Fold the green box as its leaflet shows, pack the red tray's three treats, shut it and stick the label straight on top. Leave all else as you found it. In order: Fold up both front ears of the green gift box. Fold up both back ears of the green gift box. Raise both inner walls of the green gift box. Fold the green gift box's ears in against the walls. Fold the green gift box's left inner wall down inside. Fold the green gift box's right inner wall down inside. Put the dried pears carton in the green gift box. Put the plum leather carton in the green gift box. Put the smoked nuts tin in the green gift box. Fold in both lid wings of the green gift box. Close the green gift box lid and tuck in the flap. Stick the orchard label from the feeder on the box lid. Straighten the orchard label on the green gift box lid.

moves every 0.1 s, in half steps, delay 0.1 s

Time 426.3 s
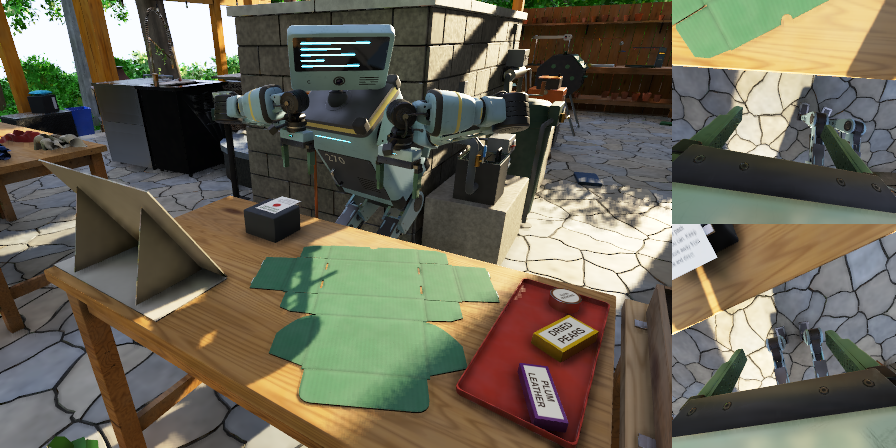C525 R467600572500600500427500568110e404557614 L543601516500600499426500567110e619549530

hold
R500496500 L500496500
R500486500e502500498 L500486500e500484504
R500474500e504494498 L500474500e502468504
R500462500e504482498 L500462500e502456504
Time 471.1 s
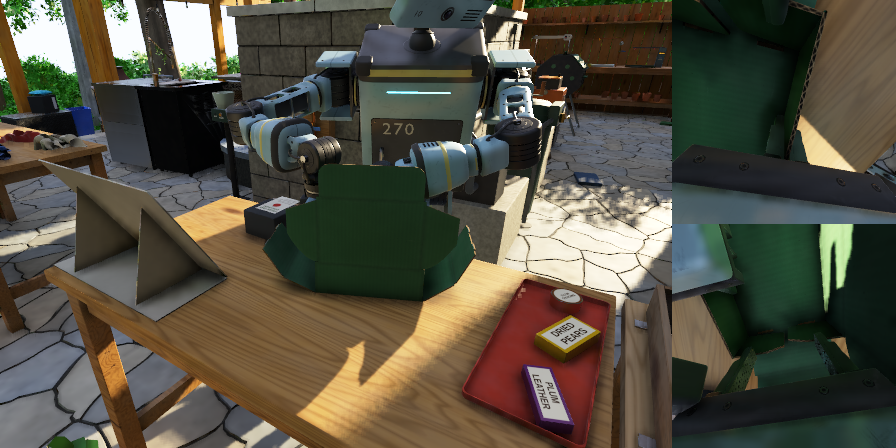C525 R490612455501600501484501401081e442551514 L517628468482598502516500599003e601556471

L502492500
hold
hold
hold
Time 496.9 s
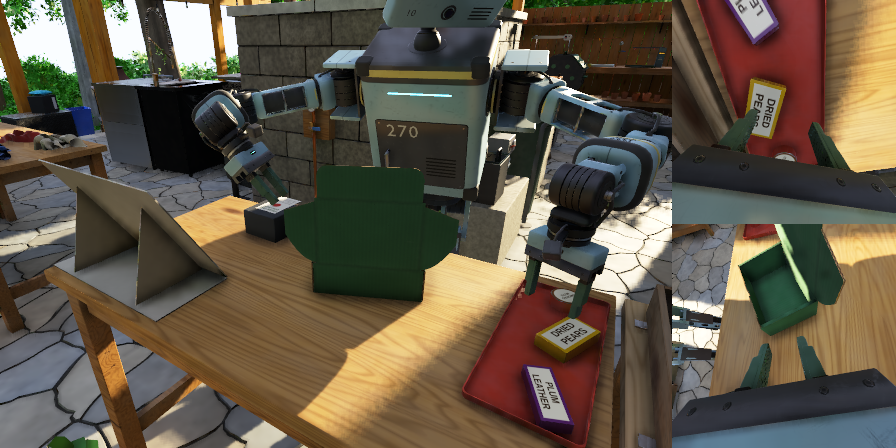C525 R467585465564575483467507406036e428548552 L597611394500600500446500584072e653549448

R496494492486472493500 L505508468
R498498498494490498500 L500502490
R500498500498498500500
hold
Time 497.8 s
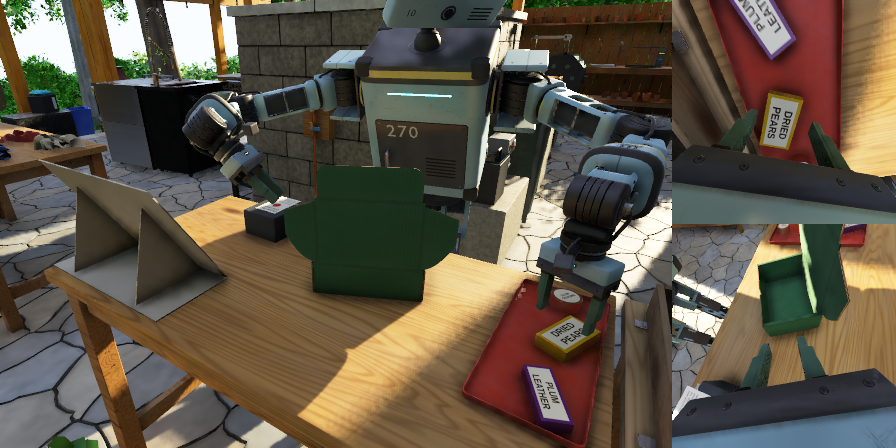C525 R466583463570570488484500401036e430549546 L598612388500600500449500586072e649550446

hold
L500500500
Le498494498
hold
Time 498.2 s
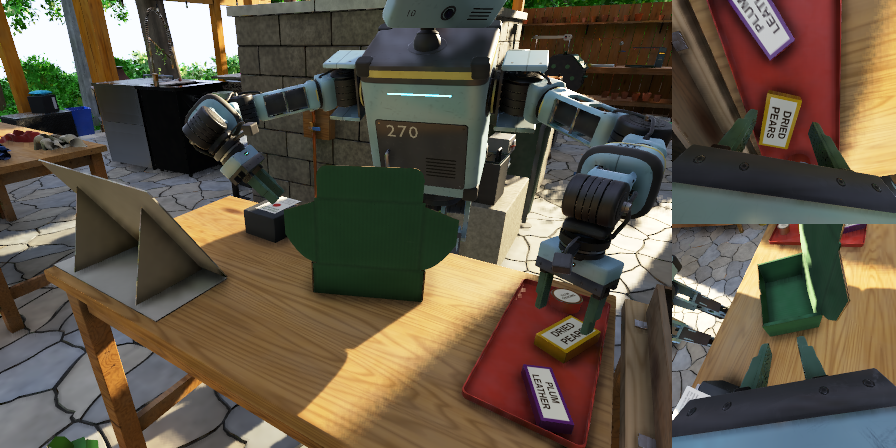C525 R466583463570570488484500401036e430549546 L598612388500600500449500586072e649550446

hold
L512510506500500500506
L522522511500502500496
L520536507
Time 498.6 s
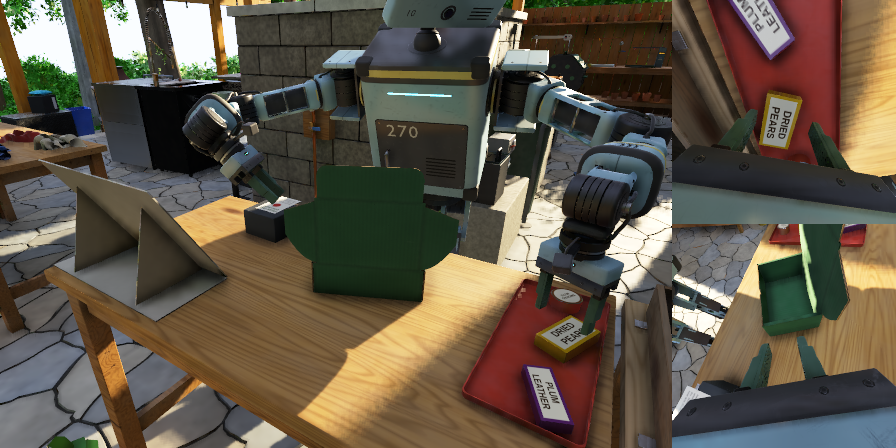C525 R466584463570570488484500401036e430549546 L599613389500600500449500586073e650550446

L508546502502500500496
L498548502
L498542500500500500496
L500532500
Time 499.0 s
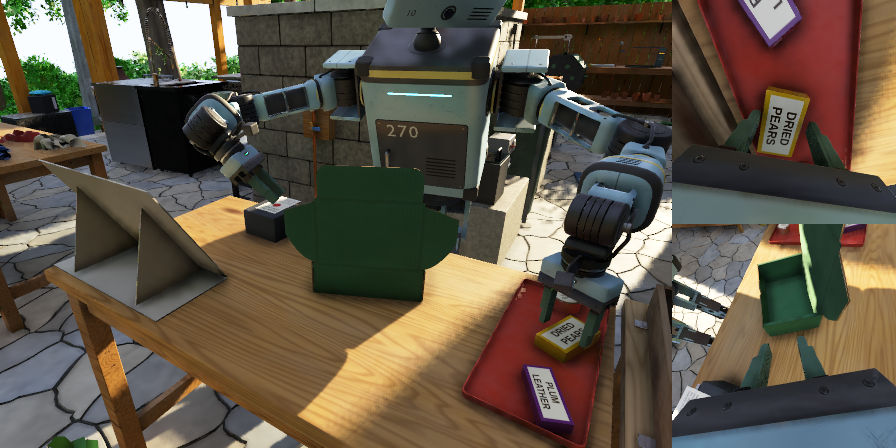C525 R466584463570571488484500401036e430549546 L601622390500600501449499586064e650554447

L502522500500500500496
L500512500
L500506500500500500496
hold
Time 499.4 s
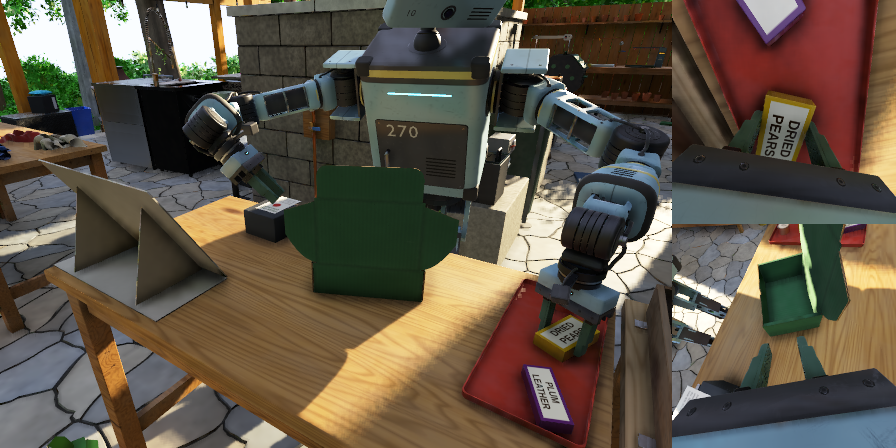C525 R466583463570571488484499401036e430549546 L601626390500600500449500586058e649556447

L500504500500500500496
hold
hold
L500504500500500500505
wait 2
L500470500
L500434504e516466497
L491406520500496500500
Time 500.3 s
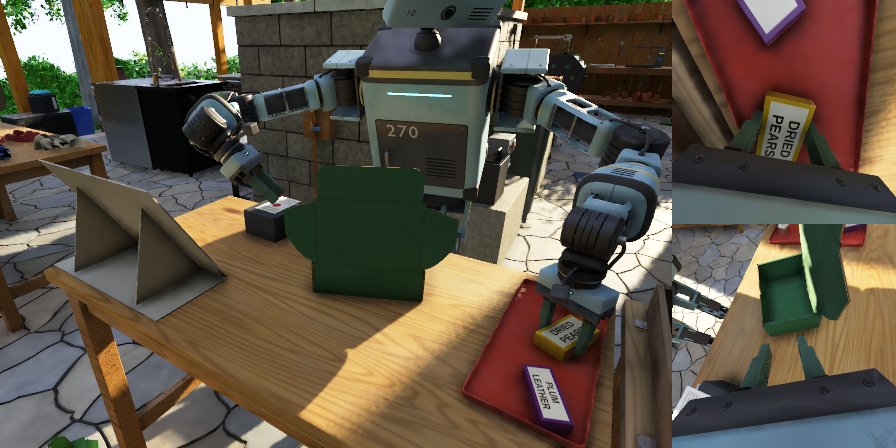C525 R466584463570570488484500401036e430549546 L601625390500600500449500586057e650555448

L484406545500492498500
L471428575500486500500
L464456599502480500500
L460474613502476500500
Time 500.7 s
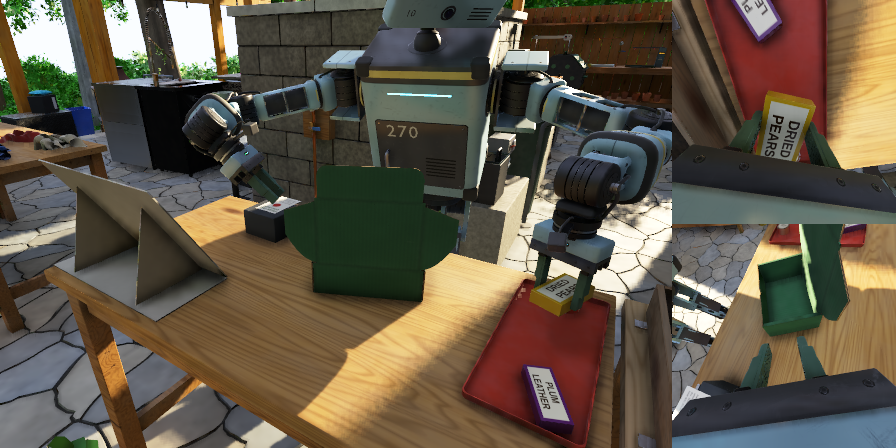C525 R466583463570570488484500401036e430549546 L597606399500600499444501583057e656547449

L458478614502476500500e516492507
L458480614502476500500
L456478612502476500500
L440482604502476500500
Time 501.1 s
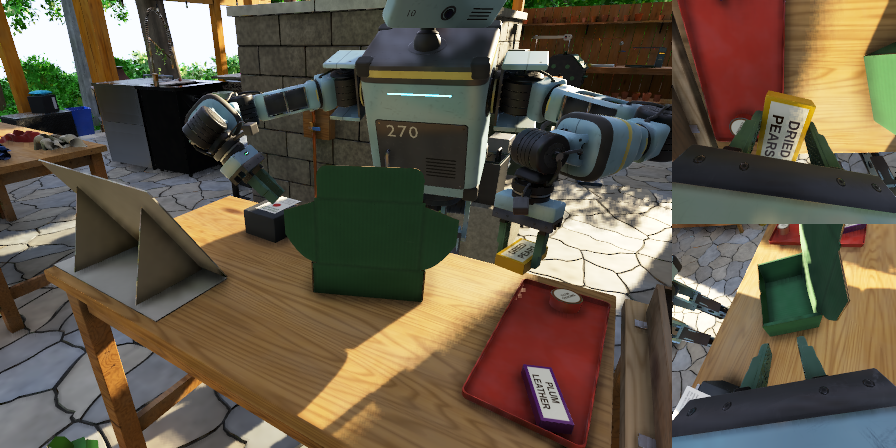C525 R466583463570570488484500401036e430549546 L588601423500600499431501572057e660546450

L423486589502476500500
L402492562502476500500e411506467
L386496538500476500500e389504466
L379498523500476500500e379506473
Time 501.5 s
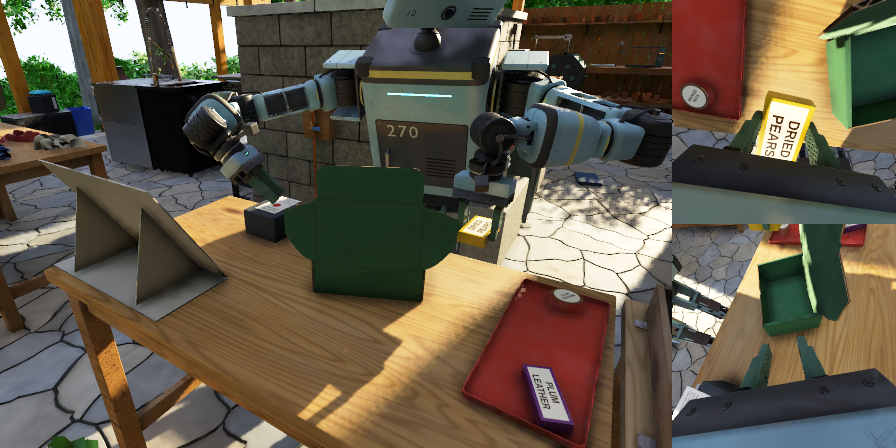C525 R466584463570571488484500401036e430549546 L572598441500600500419500558057e649548445

L379500519500478500500e379508483
L379500519500478502500e380506493
L379500519500476502500e380504503
L379498519498476502500e381498511
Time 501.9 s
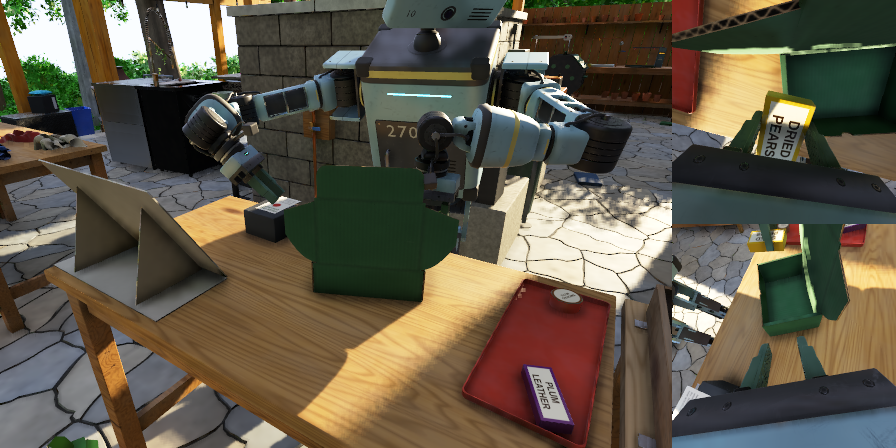C525 R466584463570571488484500401036e430549546 L546598446501600500410500543057e622549441

L379500519498478500500
L379506517500478500500
L383514516500478502500
L408548504500484502500
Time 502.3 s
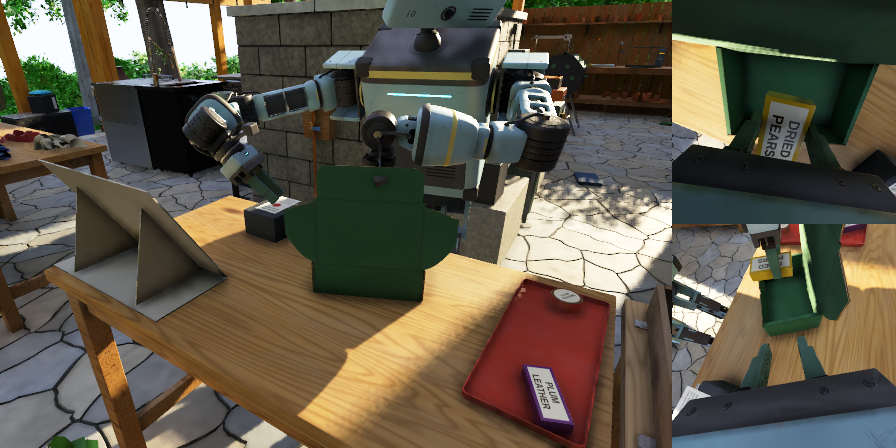C525 R466584463570571488484500401036e430549546 L519598450501600500404501527057e595549446

L436584494500490502500
L469604483e469542527
L489604480e487542520
L499586482498500502500e495538516
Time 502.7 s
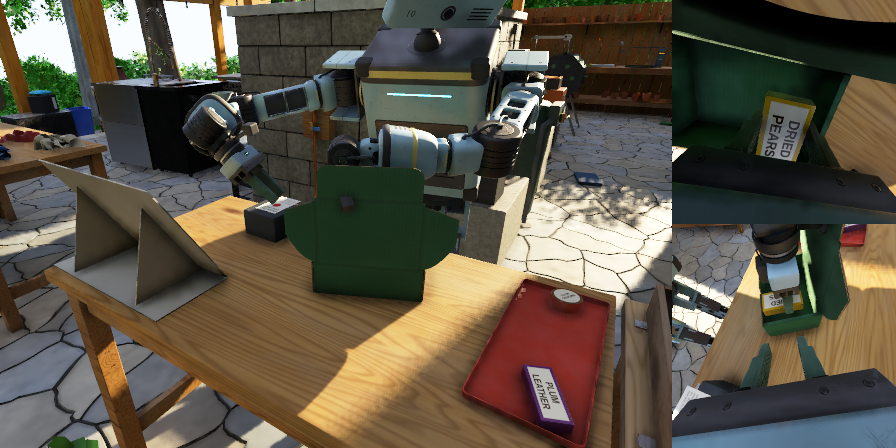C525 R466584463570571488484500401036e430549546 L504613450501600501402501518057e581555454

L500560488e495528514
L500530492e498512506
L500512498500500500510
L500500500500500500509
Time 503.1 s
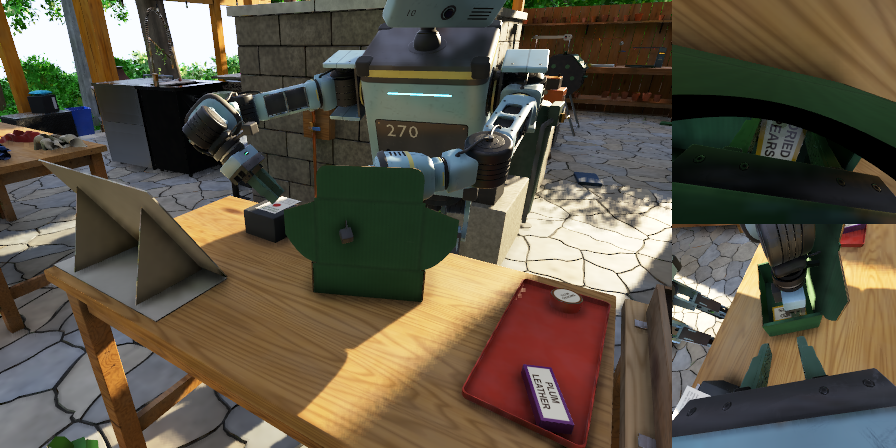C525 R466583463570571488484500401036e430549546 L504627447500600500402500518057e580561457

hold
hold
hold
hold
L500468500
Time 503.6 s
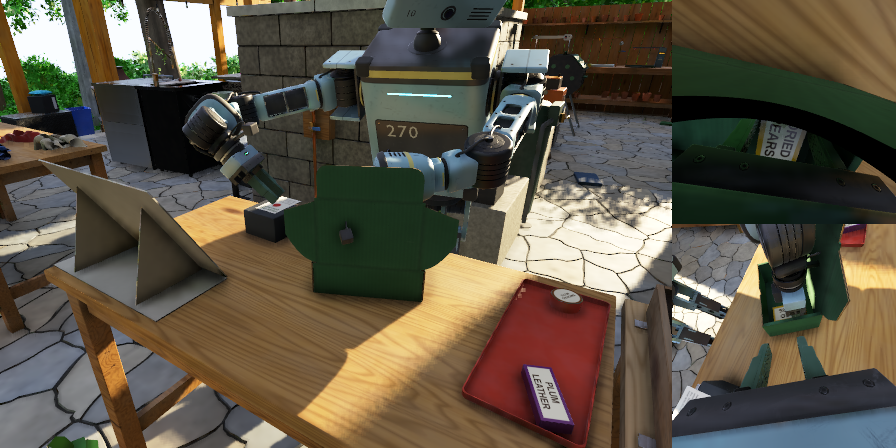C525 R466583463570570488484500401036e430549546 L504627447500600500402500518066e580561457

L500432500
L500404498
L504394500
L514394513e515446479
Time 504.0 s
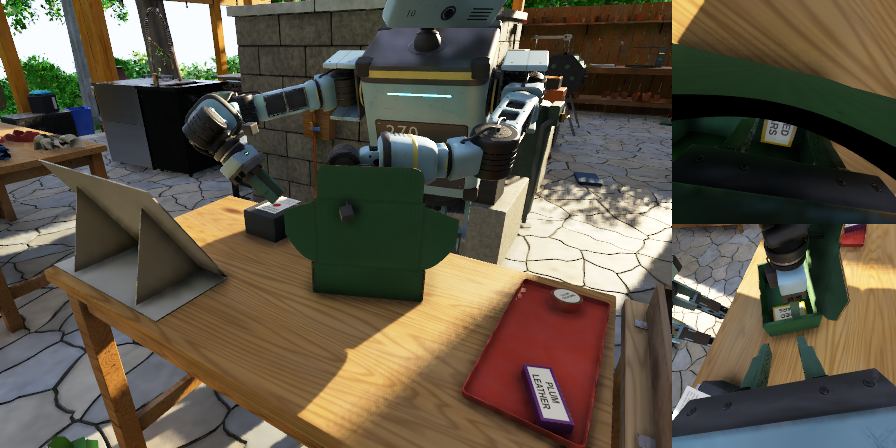C525 R466583463570570488484500401036e430549546 L504611447500600500402500518066e581556454

L525406525
L535434531
L537464531
L525486521
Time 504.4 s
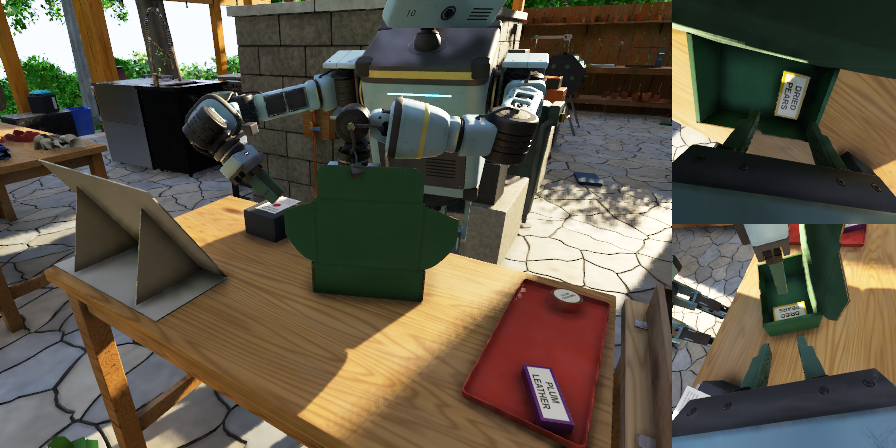C525 R466583463570570488484500401036e430549546 L510594453500600500402500518066e586547450

hold
hold
hold
hold
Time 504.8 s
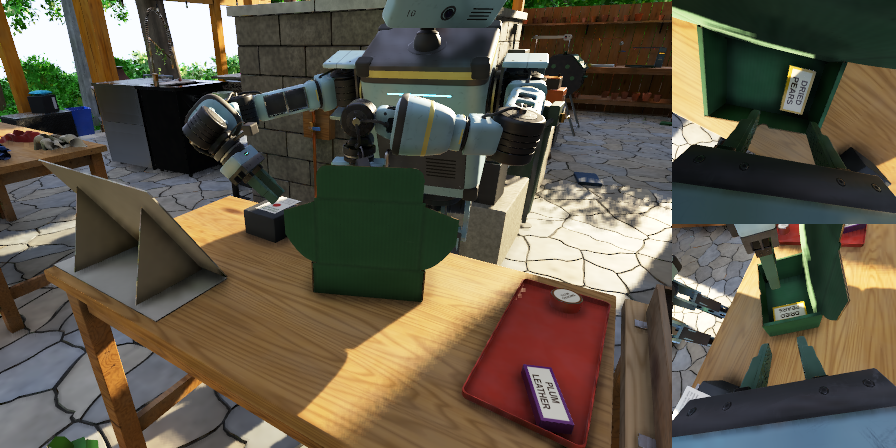C525 R466584463570570488484500401036e430549546 L512593454500600500402500518066e588546448

L500500500 B500505494
B501513484
B501519476
B501519477
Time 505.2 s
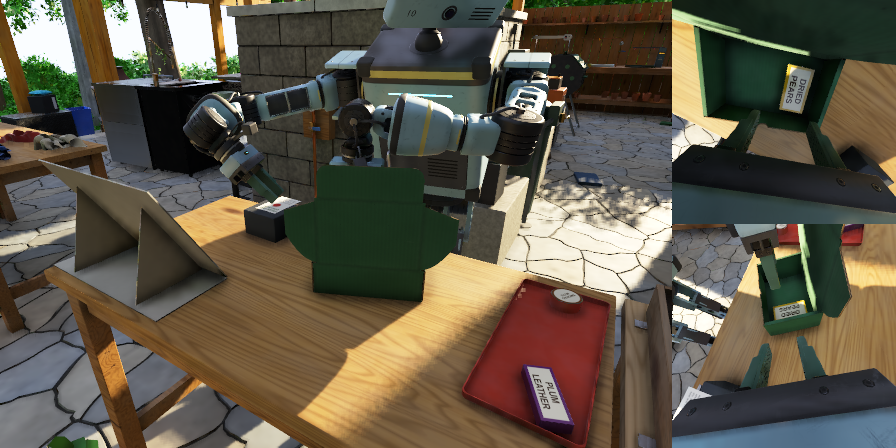C525 R466584465570570486481500402036e432549548 L511593455500600500402500521066e588546447

B501513484
hold
hold
hold
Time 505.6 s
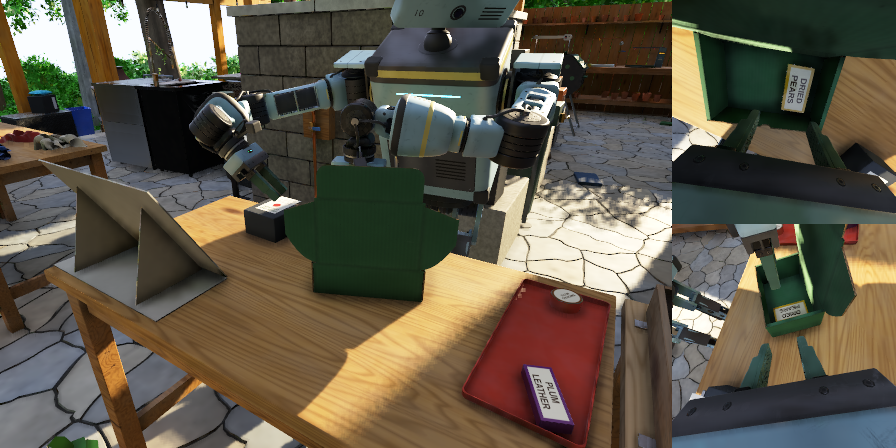C525 R467583467569571483477500403036e436549552 L512593455500600500403500525066e587546444

hold
hold
hold
hold
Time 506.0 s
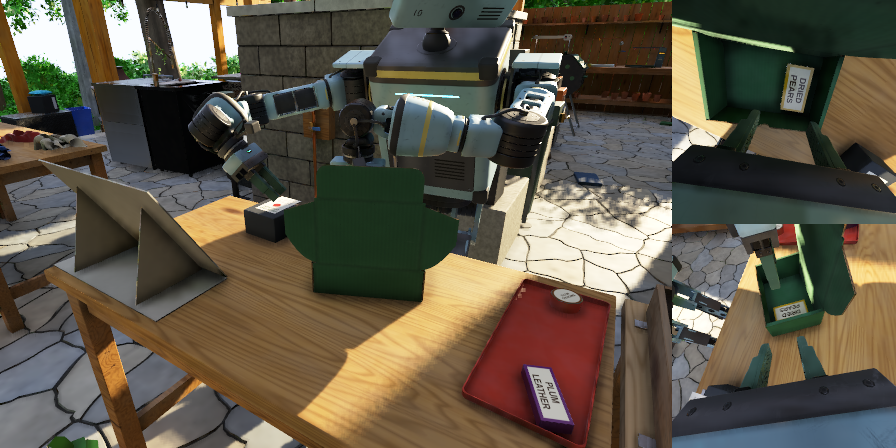C525 R466583467569571483477500403036e436549552 L512593455500600500403500525066e587546444

L532504493498500500503
R500500498 L571508485496500502500
R502500496500498500500 L601510476496498502500
R500500496 L613510474496498502500
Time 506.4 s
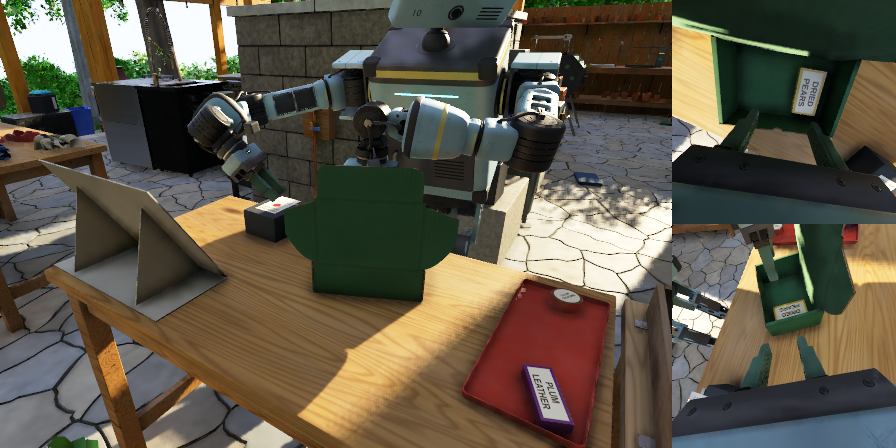C525 R466584467569570484477500403036e436549552 L521594453499600498403500524069e594548441

R498500498 L619512475494498500500e617504472
R498500498 L619512475494498500500e621500481
R500500498500498500500 L619512473494500500500e624500491
R500500496 L621514473494500500500e626500501
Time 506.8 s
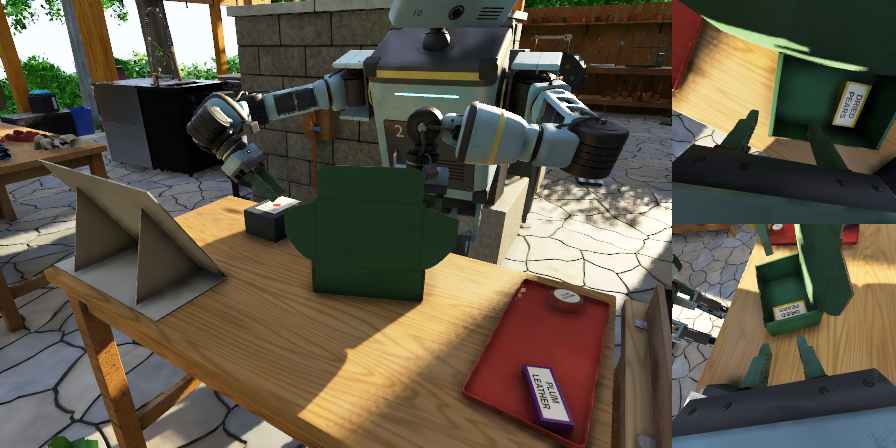C525 R466584466569570484478500402036e437549551 L547596447498600493403500523069e619549435

L621512473494498500500
R500500498500498500500 L617512468494498500500
R498500498 L600514450494498502500
L581518425494498502500
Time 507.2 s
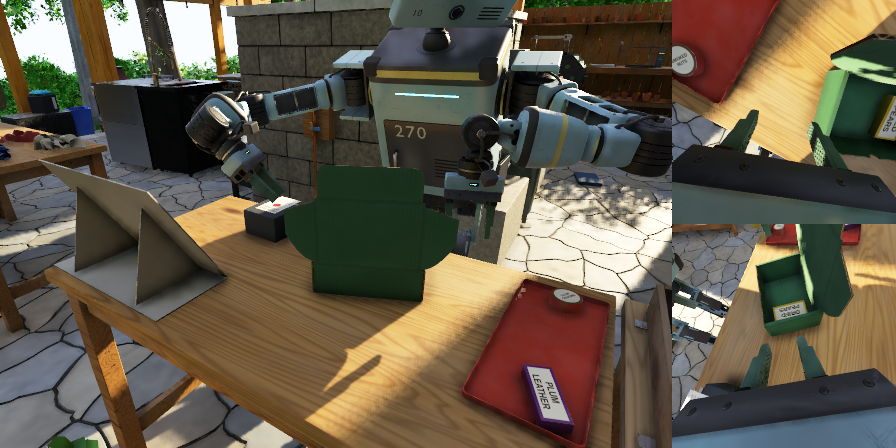C525 R466583466570570485480499402036e437549550 L573599440497599488403500522069e647549437

R498502496 L544520400494498500500
R498500496502498500500 L513520382494500500500e508494502
L497520376492500502500e486496493
R500500498 L495518374492498502500e476502491
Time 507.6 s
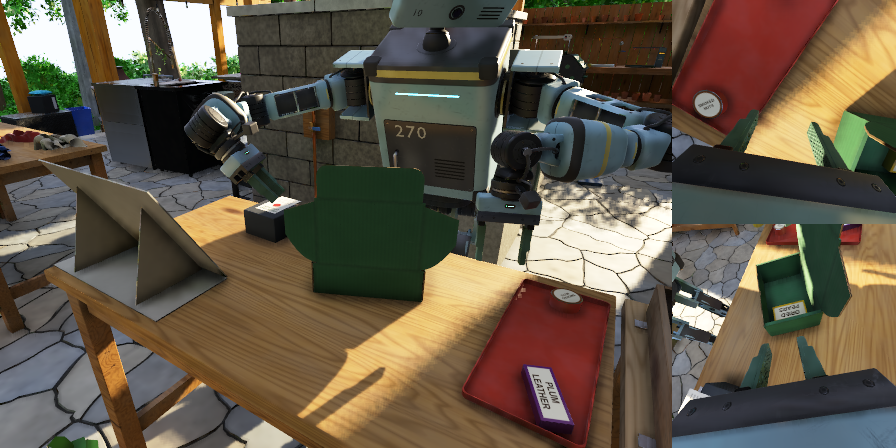C525 R466583465570570486480500402036e437549549 L581603418497599484402500521069e659548441

L495520376492498502500e468508489
R500500498 L493518376492498502500e458506486
R498502498500498500500 L493520376494498502500e449506484
R498500496 L493518374492498502500e441506484
